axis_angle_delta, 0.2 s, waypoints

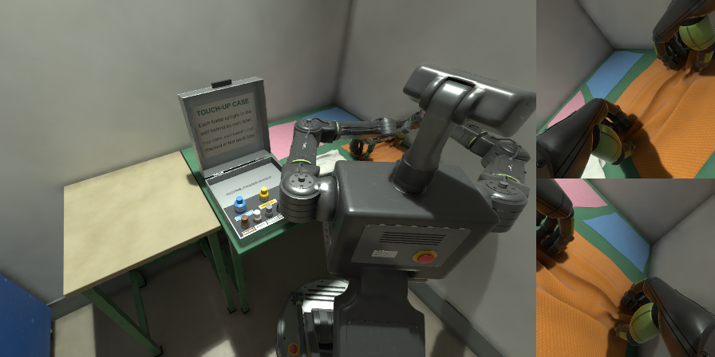R 639 -238 815, 4 -3 -100, 83 56 1, 32, tips 15 24 124, 21 70 126, 4 71 125, -12 67 122, -28 68 109. L 538 -85 814, 2 0 -100, -96 -27 -2, 25, tips 15 -29 123, 21 -70 125, 4 -68 125, -12 -65 122, -28 -67 109. Base. Camera -380 262 1497, 73 5 -68, 7 -100 -1

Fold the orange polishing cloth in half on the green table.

right position: -0.1 -0.1 -0.5; rotation: -0.49 0.87 0.03 0.3; gripper: 1.1; thumb: 0.1 1.1 -0.2; index: 0.0 -0.8 -0.2; middle: 0.0 -0.2 -0.1; ring: 0.0 -0.2 0.0; little: 0.0 -0.1 0.0
left position: -0.2 0.0 -0.5; rotation: 0.17 0.97 -0.17 0.7; gripper: 2.9; thumb: 0.0 0.3 0.1; index: 0.0 0.1 0.0; middle: 0.0 0.0 0.0; ring: 0.0 -0.2 0.0; little: 0.0 -0.2 0.0
base: 0.0 0.0 0.0
